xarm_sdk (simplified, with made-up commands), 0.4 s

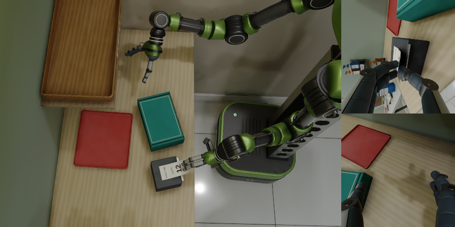R 748 -9 985, 53 36 -77, 57 -82 0, 126, tips 0 -75 146, 12 74 147, -12 74 147. L 490 411 957, 85 30 -43, -40 -15 -90, 0, tips 0 8 145, 12 -7 146, -12 -6 147. Base. Camera 605 783 2468, -2 -37 -93, -99 -10 6
right.set_servo_cartesian([747.8, -8.7, 984.8, 180.0, -39.9, 34.6])
right.set_gripper_position(850)
right.move_thumb(0.0, -75.3, 145.6)
right.move_index(11.5, 73.8, 146.6)
right.move_middle(-11.5, 73.7, 146.7)
left.set_servo_cartesian([489.6, 410.6, 956.6, -115.3, -0.1, -70.3])
left.set_gripper_position(0)
left.move_thumb(0.0, 7.8, 145.1)
left.move_index(11.5, -7.0, 146.2)
left.move_middle(-11.5, -6.5, 146.7)
base.move(0.0, 0.0, 0.0)

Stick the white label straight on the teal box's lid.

right.set_servo_cartesian([747.0, -9.1, 985.1, 180.0, -40.0, 34.6])
right.move_thumb(0.0, -75.0, 145.7)
right.move_index(11.5, 73.8, 146.9)
right.move_middle(-11.5, 73.6, 146.8)
left.set_servo_cartesian([476.0, 379.1, 1015.1, -115.3, -0.1, -70.3])
left.set_gripper_position(3)
left.move_thumb(0.0, 4.3, 143.9)
left.move_index(11.5, -3.6, 145.1)
left.move_middle(-11.5, -2.6, 145.5)
